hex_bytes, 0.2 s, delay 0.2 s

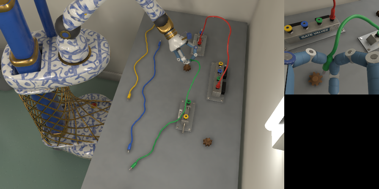R 229 1071 945, 59 60 -54, -80 32 -51, 9, tips 0 -18 131, 13 6 129, 2 4 130. Base. Camera 1174, 0 82 58, 100 0 0

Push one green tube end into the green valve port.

90677E934A079C3644FFF800800800800800800800800800800800800
